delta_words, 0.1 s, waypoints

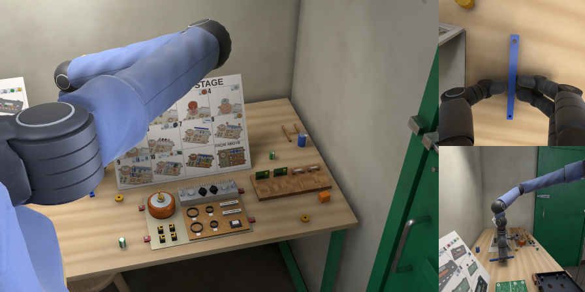R -420 1172 1221, -1 100 -1, -93 -2 -36, 18, tips 0 -21 158, 15 19 160, -15 19 160. Base. Camera 1180, 0 65 76, 100 1 0

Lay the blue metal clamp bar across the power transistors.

R right 0 tipleft 1 open 1t500500500i500499500m500500500 B500500500
